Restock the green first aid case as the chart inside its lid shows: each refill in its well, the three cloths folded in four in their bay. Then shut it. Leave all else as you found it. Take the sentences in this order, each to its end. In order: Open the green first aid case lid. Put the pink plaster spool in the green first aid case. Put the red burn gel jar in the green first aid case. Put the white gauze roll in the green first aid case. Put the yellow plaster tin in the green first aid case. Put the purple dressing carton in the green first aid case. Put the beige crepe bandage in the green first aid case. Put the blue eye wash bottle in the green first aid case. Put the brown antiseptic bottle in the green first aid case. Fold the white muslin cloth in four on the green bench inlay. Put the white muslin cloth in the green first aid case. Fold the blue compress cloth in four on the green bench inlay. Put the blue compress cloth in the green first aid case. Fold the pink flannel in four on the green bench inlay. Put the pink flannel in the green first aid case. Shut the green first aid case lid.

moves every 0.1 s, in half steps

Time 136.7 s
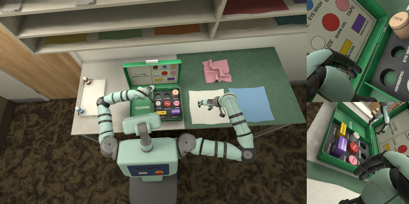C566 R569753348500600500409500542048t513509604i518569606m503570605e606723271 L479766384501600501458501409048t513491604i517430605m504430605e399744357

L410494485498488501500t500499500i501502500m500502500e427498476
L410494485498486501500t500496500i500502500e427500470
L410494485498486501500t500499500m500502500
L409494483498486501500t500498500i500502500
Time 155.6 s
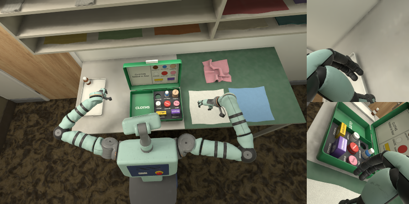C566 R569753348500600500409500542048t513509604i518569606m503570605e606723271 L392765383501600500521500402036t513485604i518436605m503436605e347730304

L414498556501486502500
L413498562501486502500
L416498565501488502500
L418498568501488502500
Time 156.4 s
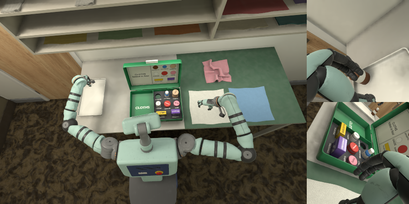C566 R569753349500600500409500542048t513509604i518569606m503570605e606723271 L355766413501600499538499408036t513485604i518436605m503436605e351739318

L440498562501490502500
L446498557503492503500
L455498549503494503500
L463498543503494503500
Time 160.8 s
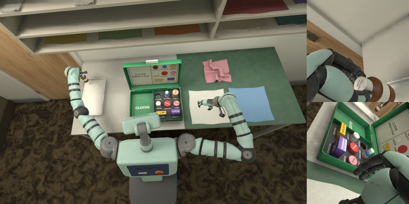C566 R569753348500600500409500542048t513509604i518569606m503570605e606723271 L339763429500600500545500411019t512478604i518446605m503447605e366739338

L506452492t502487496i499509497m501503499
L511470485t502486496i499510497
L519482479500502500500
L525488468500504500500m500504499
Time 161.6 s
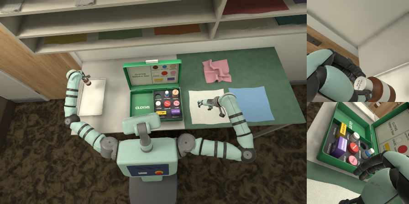C566 R569753348500600500409500542048t513509604i518569606m503570605e606723271 L352756414499600501540501409018t513477604i518446605m503447605e355737325

L565492431499508496500
L569492427499510498500
L572492425499510498500
L577492424497512497500
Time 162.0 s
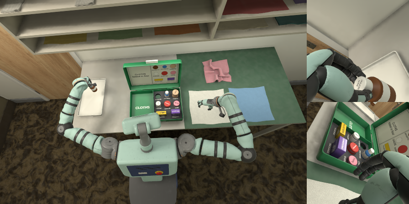C566 R569753348500600500409500542048t513509604i518569606m503570605e606723271 L368755399499600501534502406018t513477604i518446605m503447605e348733311

L580492424497512497500
L582492427497512497500
L585492430497512497500
L584494435497514500500
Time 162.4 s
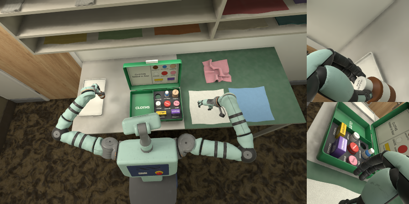C566 R569753348500600500409500542048t513509604i518569606m503570605e606723271 L386754383499600501525501403018t513477604i518446605m503447605e347727303

L584494441497514500500
L585494451497512497500
L584496460497512497500
L580496471499514498500
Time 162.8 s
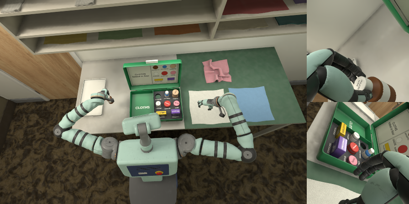C566 R569753348500600500409500542048t513509604i518569606m503570605e606723271 L405753373499600500516500401018t513477604i518446605m503447605e348727307

L578496480499514498500
L577496492500514497500
L578496502499514498500
L583498508500516500500
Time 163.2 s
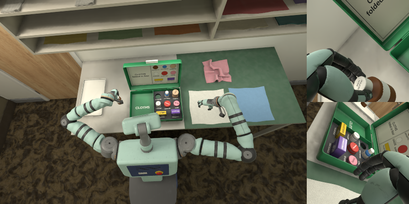C566 R569753348500600500409500542048t513509604i518569606m503570605e606723271 L422753372499600500505500400018t513477604i518446605m503447605e354729322

L590498512502518499500
L594498517500520497500
L596498520499522498500
L599498523500522500500t503487497e577522574
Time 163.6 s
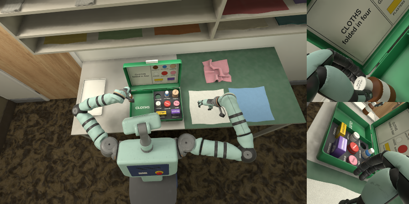C566 R569753349500600500409500542048t513509604i518569606m503570605e606723271 L444754377499600499489499401018t513477604i518446605m503447605e368730339

L600498525502522499500
L599500526500522497500
L596500526503522497500
L590500525503522497500e579532540
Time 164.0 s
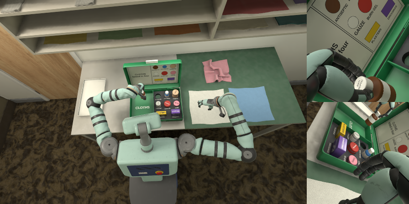C566 R569753349500600500409500542048t513509604i518569606m503570605e606723271 L466754383499600500473499404018t514478605i518446605m503447605e387733352

L583500523502520499500e578534533
L576500521500518497500
L569500519502516496500
L558502516503514497500
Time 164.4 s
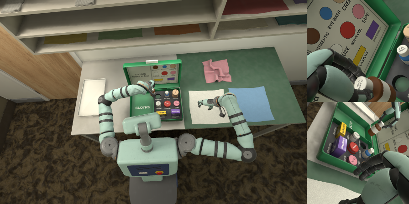C566 R569753349500600500409500542048t513509604i518569606m503570605e606723271 L483755388499600499460499408018t514478605i518446605m503448605e404738358

L546504513502510499500
L532506510502506499500
L521510506t500487497m500503499
L513532500500502497500
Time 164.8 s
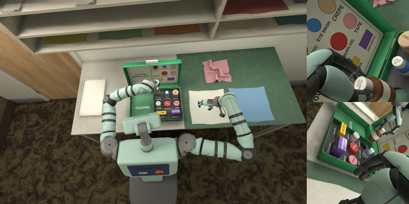C566 R569753348500600500409500542048t513509604i518569606m503570605e606723271 L490758390499600500457500410018t513478605i518446605m503447605e411740359

L507554499
L502554499502500499500e502552496
L500542497
L500522497
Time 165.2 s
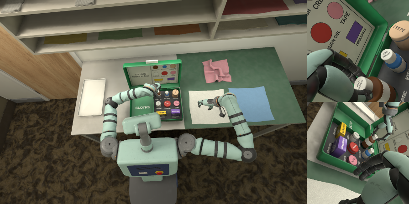C566 R569753349500600500409500542048t513509604i518569606m503570605e606723271 L491769390500600500456500410018t513478605i518447605m503447605e411750358

hold
hold
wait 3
L495496497
hold
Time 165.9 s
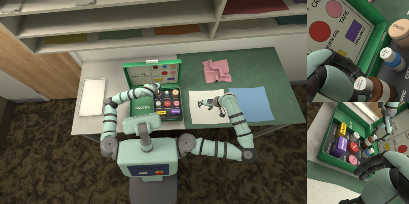C566 R569753348500600500409500542048t513509604i518569606m503570605e606723271 L491770390500600500456500410018t513478605i518447605m503447605e411750358

L496496498
hold
hold
hold
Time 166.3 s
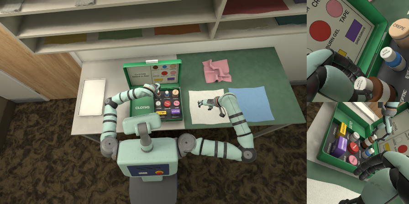C566 R569753348500600500409500542048t513509604i518569606m503570605e606723271 L491770390500600500456500410018t513478605i518447605m503447605e411750358

L499498498
L499502498
L497506497
L497508497
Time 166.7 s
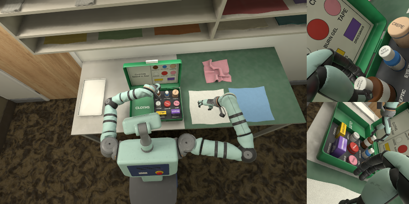C566 R569753348500600500409500542048t513509604i518569606m503570605e606723271 L491771390500600500456500410018t513478605i518447605m503447605e411751358

L499508498
L499508498
L497510497
L497514497
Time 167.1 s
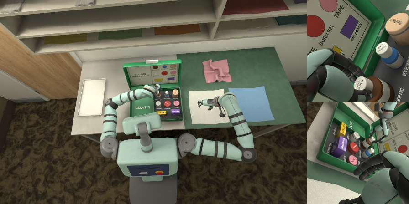C566 R569753348500600500409500542048t513509604i518569606m503570605e606723271 L491775390500600500456500410018t513478605i518447605m503447605e410753358

L499514498
L499510498
L497508497
hold
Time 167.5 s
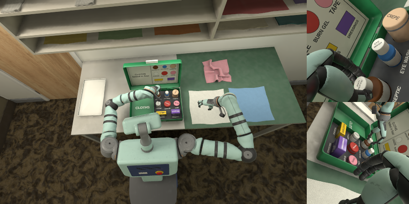C566 R569753348500600500409500542048t513509604i518569606m503570605e606723271 L491777390500600500456500410018t513478605i518447605m503447605e410756357

hold
L499498498t501490498i500508498m500502499
Lt500497499i500503499m500501499
Lt500501500i500499500m500499500
Lt500501500i500498500
Lt500501500i500498500m500498500
Lt500502500i500498500m500497500
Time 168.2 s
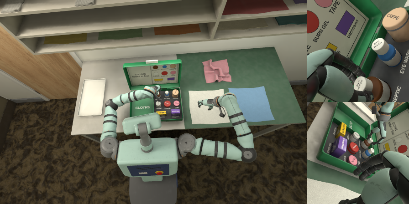C566 R569753348500600500409500542048t513509604i518569606m503570605e606723271 L491778390500600500456500410022t512480605i518444606m503446605e410756357

Lt500505500i500494500m500493500
Lt500507500i500492500m500491501
Lt500505500
Lm500496500
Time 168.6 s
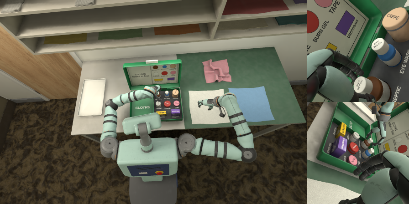C566 R569753348500600500409500542048t513509604i518569606m503570605e606723271 L491778390500600500456500410037t512486605i518436606m503437606e410756357

hold
hold
L497494497
L497484497
L499472498
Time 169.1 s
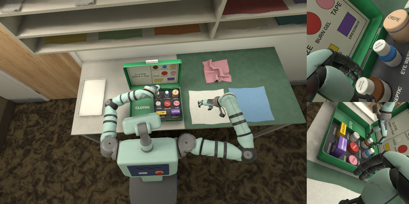C566 R569753348500600500409500542048t513509604i518569606m503570605e606723271 L491776390500600500456500410037t512486605i518436606m503436605e410755357

L499460496
L499452493
L499452480
L500456469t500499500
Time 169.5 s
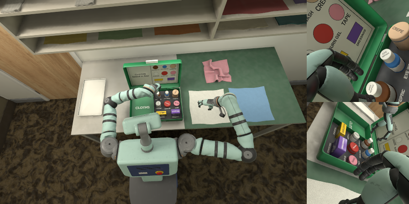C566 R569753348500600500409500542048t513509604i518569606m503570605e606723271 L491766388500600500456500410037t512486605i518436606m503436605e410748358

L500466466
L498478470
L498488483
L499494493
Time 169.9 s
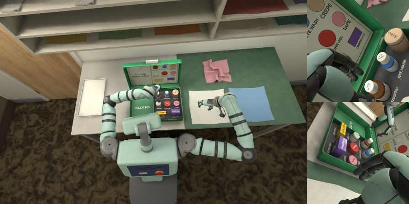C566 R569753348500600500409500542048t513509604i518569606m503570605e606723271 L491762383500600501456500410036t512485605i518436606m503436605e410743359

hold
hold
R497494497
R499484496e500484500 L499484496e496472495
R498466494503500500500e500456497 L498464494e488432486
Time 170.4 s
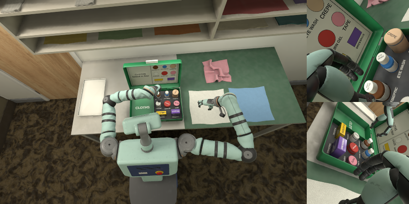C566 R569752348500600500409500542048t513509604i518569606m503570605e606721271 L491762383500600500456500410036t512485605i518436606m503436605e410740358

R498452491e499432496 L498448494503500500500e488412476
R499444493e499420498 L498442494e492410475
R497448497e498426504 L499446496e496424477
R498454501e500434506 L497456500e497438479
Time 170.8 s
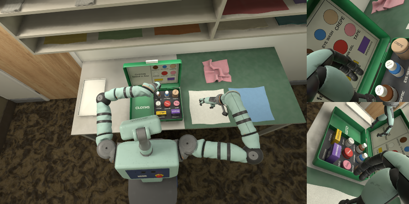C566 R569740347500600501409499542048t513509604i518569606m503570605e606706269 L491749382499600502456501410036t512485605i518436606m503436605e408720353

R500460503e501436504 L497462503e497446479
R497462503e500438506 L498464501499500498500e499448480
R497470500499500498500e501446507 L497474500e500456482
R497486500e502464509 L497488500e501472489
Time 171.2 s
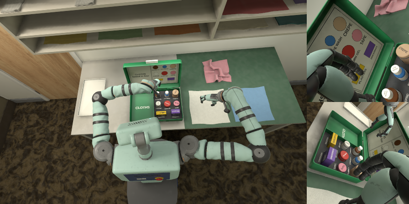C566 R569733348500600500409500542048t513509604i518569606m503570605e606692269 L491742383500600501456501410036t512485605i518436606m503436605e407708349

L497498500499500498500e502492496
hold
L498496501500500500500
hold
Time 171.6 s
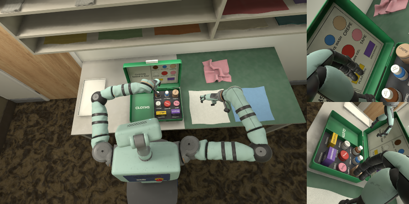C566 R569733349500600500409500542048t513509604i518569606m503570605e606690270 L491743383500600500456500410036t512485605i518436606m503436605e407707348

hold
L498494494 B499497500
R497496497 B498491500
B496482500
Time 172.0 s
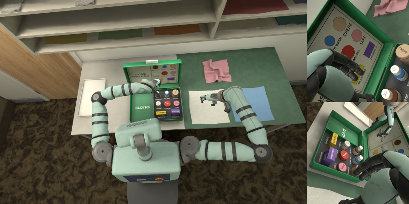C566 R570733348500600500409500542048t513509604i518569606m503570605e608690269 L492743383500600500456500410036t512485605i518436606m503436605e409707348

B494474499
B492466499
B491459500
B489453500
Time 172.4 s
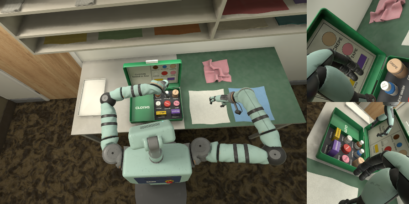C566 R585733345500600500409500542048t513509604i518569606m503570605e622690266 L508743380500600500456500410036t512485605i518436606m503436605e424706345

B487447499
B486442499
B486438499
B485436499
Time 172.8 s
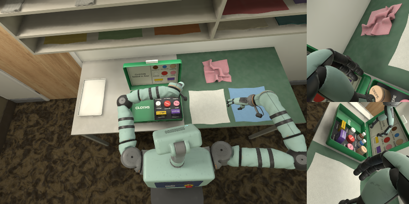C566 R611733340500600500409500542048t513509604i518569606m503570605e648690261 L534742375500600500456500410036t512485605i518436606m503436605e450707340

B485434500
B485434500
B484434499
B485436499
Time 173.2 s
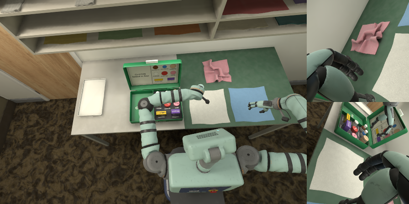C566 R642733334500600500410500543048t513509604i518569606m503570605e678690255 L564743369500600500456500410036t512485605i518436606m503436605e480707335

B486439499
B487443499
B488447499
B489453500
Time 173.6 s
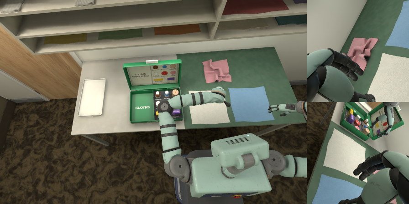C566 R668733329500600500410500543048t513509604i518569606m503570605e704690250 L590743364500600500456500410036t512485605i518436606m503436605e506707330

B490459500
B492466499
B494475499
B496483500
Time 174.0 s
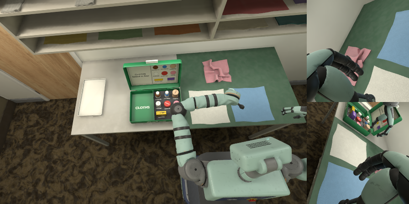C566 R684733325500600500410500543048t513509604i518569606m503570605e719690247 L607742361500600500455500411036t512485605i518436606m503436605e521707327

B498491500
hold
hold
hold
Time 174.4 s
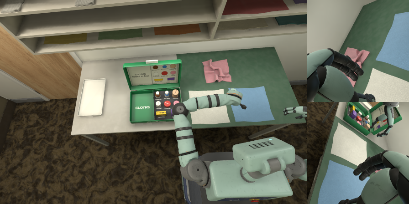C566 R685733325500600500410500543048t513509604i518569606m503570605e722690246 L608743361500600500455500410036t512485605i518436606m503436605e524707326

hold
hold
R479506510500508500500i500501500 L487502500500496500500t500501500i500499500m500499500
R454514523500518500500t500499500i500502500m500501500 L470510502500492500500t500502500i500498500m500498500
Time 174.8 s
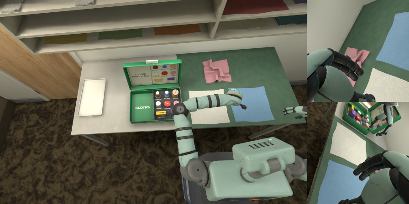C566 R684734326500600500411500545048t513509604i518569606m503570605e722690247 L607743361500600500457500410037t512485605i518436606m503436605e523707326

R432524537500526500500 L454516505500490500500
R416530546502532499500t500498500i500502500m500502500 L447520506500486500500t500502500
R413534549502534499500 L446524507500484500500t500502500i500498500m501498500
R414534547503534500500t500498500 L448524507500486500500t500502500
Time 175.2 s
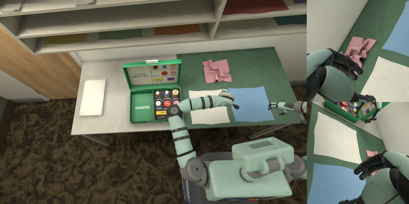C566 R668741336501600499423501564052t513507604i518572606m503572605e723692260 L597748362500600500466500406041t512487605i518434606m503434605e515709325

R416532546504534502500i500501500 L451526505500486500500t500503500i500498500m500498500
R419532543504532502500t500498500i500502500m500501500 L451524505500486500500m500498500
R423532542503532500500 L451524505500488500500t501503500i500497500m500498500
R425532541503530500500t500498500m500502500 L454524505500488500500m500498500
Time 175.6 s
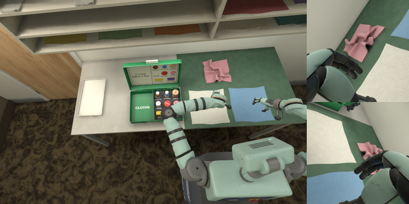C566 R651749347500600499442501581055t513506604i518573606m503573605e721700281 L586754364500600500475501403046t512490605i518432606m504432605e507712322

R428532538503528500500e463530595 L457526505498488501500t500502500i499497500m500497500
R433532536503526500500t500498500i500501500m500502500 L460524503500488503500t500502500
R438532535503526500500 L463524503500490500500t500502500i500498500m500497500
R441532532503524500500i500502500m500502500 L464526504500490500500t500503500i500497500m500497500
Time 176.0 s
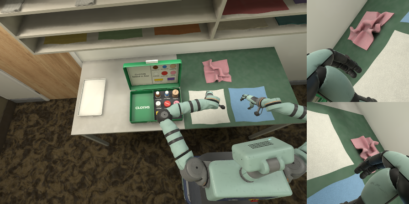C566 R636757355500600499460501592058t513504604i518574606m503574605e712706300 L577761366500600500484500401051t513492605i517429606m504429605e502715320

R444532530503522500500t500499500 L466526503500490500500
R447532527503522500500t500498500i500502500m500502500 L469526503500492500500t500503500i500497500m500498500
R453532525502520499500 L472526501500492500500
R457532524502516499500t500498500i500502500 L474524501501492502500t500503500i500498500m500498500
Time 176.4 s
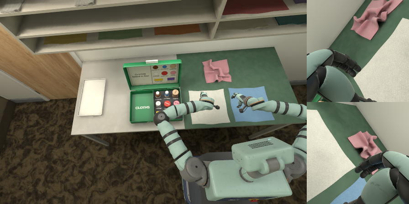C566 R625765362500600499475501597061t513503604i518576606m503576605e700712313 L570767367500600500491500400056t513495605i518426606m503426605e497718318

R462530520503514500500 L477524501501494502500m500498500
R466530516503514500500m500501500 L480526501500494500500t500503500i500498500m500497500
R471532515501512502500t500499500 L483528502500494500500i500498500
R475532514501510502500t500498500i500501500m500502500 L484528500500496500500t500503500i500497500m500497500
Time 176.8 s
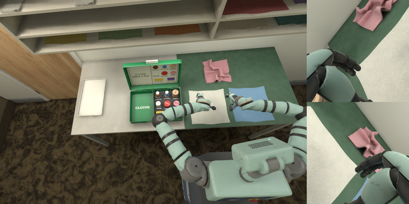C566 R617773367500600500485500599063t513501604i518577606m503577605e691718320 L566774368500600500496500400062t513498605i518424606m503423605e495722316

R479530510502508499500 L487526500500496500500
R484528506502508499500t500498500i500502500m500502500 L490526498t500502500i500497500m500498500
R490530503 L493526498
R494530502501502502500 L496526498i500499500m500499500
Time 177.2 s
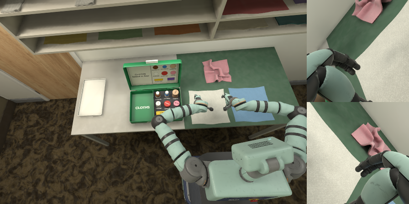C566 R614780369501600500491500600067t513499604i518579606m503579605e686723323 L563780368500600500498500400067t513500605i518421606m503421605e494725315

R497530500 L499528498
R502532499e494518502 L502530499
R500534497500500500500 L500534497
R500532497 L500532497
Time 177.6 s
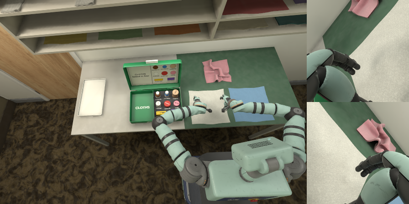C566 R613788369500600500491500600068t513499604i518579606m503579605e685727323 L563788368500600500498500400067t513501605i518420606m503421605e495731315

R499526498 L500526497
R500522497 L500522497
R500514497 L500516497
R500508497 L500510497
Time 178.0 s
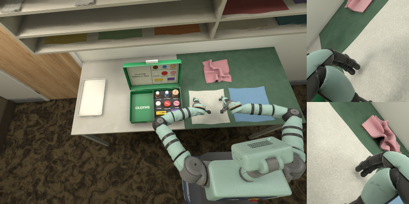C566 R613794369500600500491500600068t513499604i518579606m503579605e684731323 L563794368500600500498500400067t513501605i518420606m503421605e495734315

R500506497 L500506500
R500504497 L502504499
L500500497
R502498499
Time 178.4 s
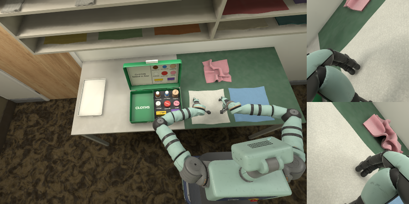C566 R613795369500600500491500600068t513499604i518579606m503579605e684732323 L563795368500600500498500400068t513501605i518420606m503420605e495735314

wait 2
R499498498m500501500
hold
L502498499
Rm501501500
L502498499
Lt500496500i500502500m500502500
Lt500491500i500505500m500504500
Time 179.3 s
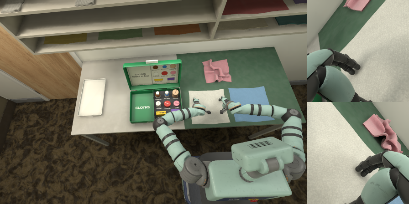C566 R613795369500600500491500600068t513499604i518579606m504579605e684732323 L563795368500600500498500400065t513499605i518422606m503421605e496735315

Lt500491500i500506500
R500500497 Lt500495500i500504500m500504500
L500500497m500504500
Rt500502501i500501500m500499501 L500502497
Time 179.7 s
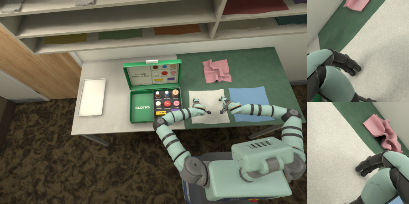C566 R613795369500600501491499600068t513499604i518580606m504580605e684732323 L563795368500600500498500400056t512493605i518426606m503424605e496735315

Rt500510501i500496501m500496501 Lt500502500i500499500m500501500
R500502500t501517500i499491501m500494500 Lt500504500i500497500m500499500
Rt501522499i499487501m500492500 Lt500505500m500498501
Rt501520499 Lt500506499m501498500
